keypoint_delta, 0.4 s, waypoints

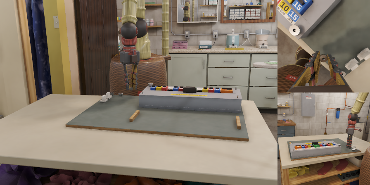R -51 340 1458, 0 100 0, -84 0 -55, 22. Camera 410, -1 25 97, 100 3 0

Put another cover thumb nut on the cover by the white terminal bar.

R577441451488500507513500496
